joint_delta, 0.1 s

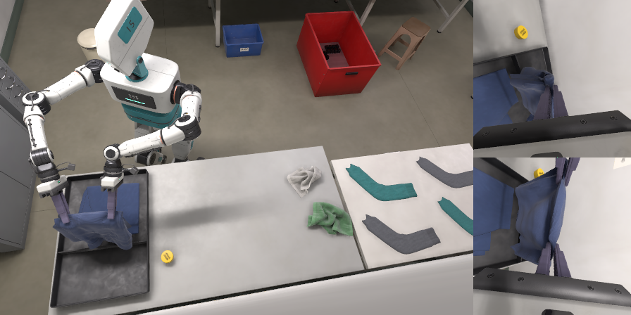R joints 100 23 -91 67 88 -45 -70, 733 -33 282, 65 46 -61, 57 23 79, 8. L joints 121 21 -116 92 -115 67 5, 669 126 283, 78 14 -61, 57 23 79, 7. Torso joints 324. Base. Camera 848 620 1429, -45 -6 -89, -27 96 7

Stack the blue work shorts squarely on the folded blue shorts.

R500529493550480506528497 L502500500528492514527498 B500500500
